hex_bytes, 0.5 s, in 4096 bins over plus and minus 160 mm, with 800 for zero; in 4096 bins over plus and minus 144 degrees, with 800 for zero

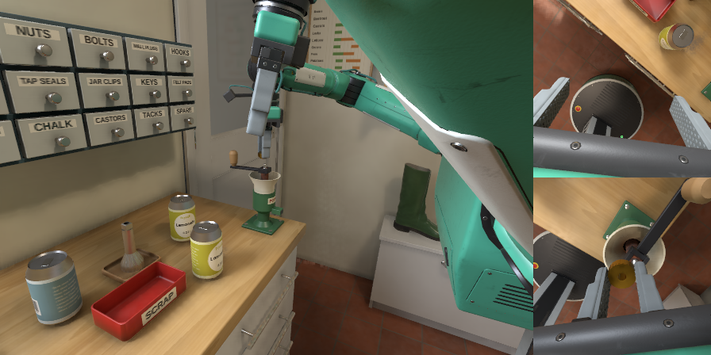R -3 182 741, -1 100 0, -29 0 96, 27. L -13 52 398, -20 98 -2, -5 1 100, 110. Camera 412, 1 33 95, 100 -3 0

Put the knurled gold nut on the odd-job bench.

A1650FC3D7FF7FD7F9FF78067FF803800800800000
